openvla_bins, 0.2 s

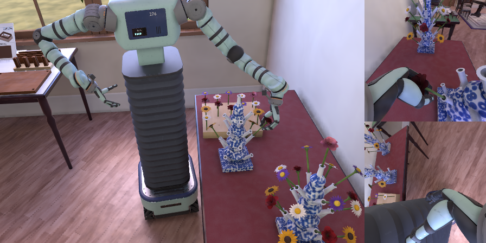R -339 -136 1509, 87 -14 47, 12 99 7, 81, tips 13 -10 103, 18 89 104, 3 90 105. L 383 25 1376, -60 67 43, -51 -74 44, 5, tips 11 -28 104, 20 -48 105, 5 -43 104. Base. Camera 1781, -6 -80 -60

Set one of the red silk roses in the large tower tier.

128 128 128 128 128 128 255 128 128 128 128 128 128 128 128 128 125 131 130 128 128 128 1 128 128 128 128 128 128 128 128 128 128 128 128
